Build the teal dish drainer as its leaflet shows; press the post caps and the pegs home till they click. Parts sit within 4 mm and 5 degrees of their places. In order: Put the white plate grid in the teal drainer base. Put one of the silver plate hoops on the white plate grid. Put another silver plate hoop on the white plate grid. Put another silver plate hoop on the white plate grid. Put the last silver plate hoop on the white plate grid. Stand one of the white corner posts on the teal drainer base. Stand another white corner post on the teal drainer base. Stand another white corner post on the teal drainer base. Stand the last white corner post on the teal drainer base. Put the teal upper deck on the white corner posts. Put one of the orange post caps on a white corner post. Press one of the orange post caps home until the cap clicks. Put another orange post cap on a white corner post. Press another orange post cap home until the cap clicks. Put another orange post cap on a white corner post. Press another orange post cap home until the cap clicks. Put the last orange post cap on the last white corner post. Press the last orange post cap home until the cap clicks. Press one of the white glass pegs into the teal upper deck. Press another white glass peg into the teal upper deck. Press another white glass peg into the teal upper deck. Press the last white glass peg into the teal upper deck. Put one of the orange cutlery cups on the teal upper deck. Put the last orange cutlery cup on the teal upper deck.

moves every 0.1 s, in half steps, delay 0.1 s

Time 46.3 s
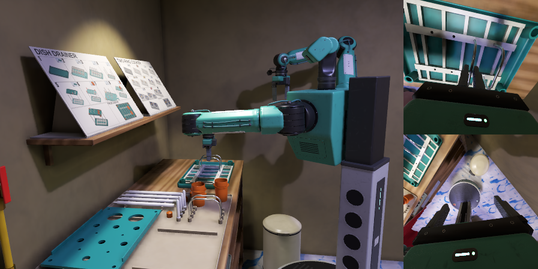C511 R612533658500600500575500566110e704463666 L508613647500600500521500598011e491546556

L502498498
hold
L502496498
L502484498
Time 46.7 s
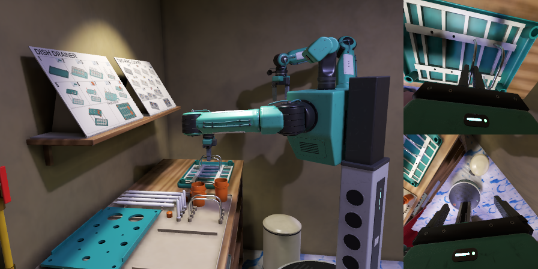C511 R612533658500600500575500566110e704463666 L508613647500600500521500598011e491546556

L502468500
L502458502
L504458507500500500517
L507470525
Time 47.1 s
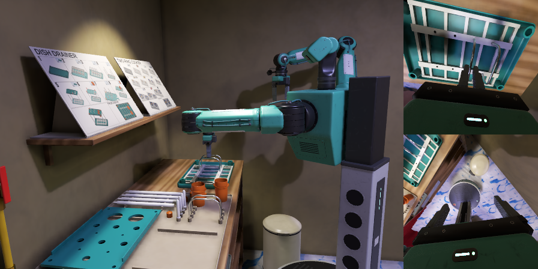C511 R612533658500600500575500566110e704463666 L508607647500600500521500598014e491544555

L511484543500500500507
L515498554
L515504554
L512508540e521500545
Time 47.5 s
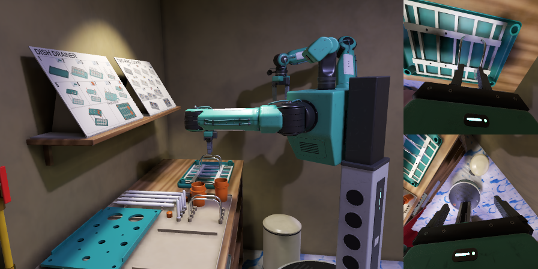C511 R612533658500600500575500566110e704463666 L510605656500600500521500598032e494543563

Re496500503 L507508523e514500528
L502506510
hold
L500494502
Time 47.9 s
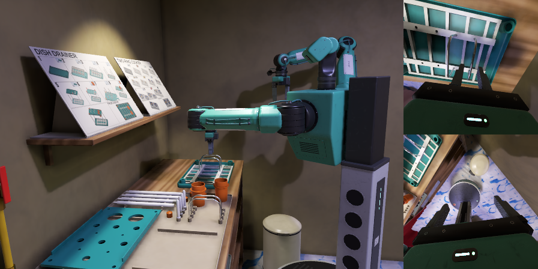C511 R612533658500600500575500566110e704464666 L511607661500600500521500598032e497544569

hold
hold
hold
L499490474
L498482447
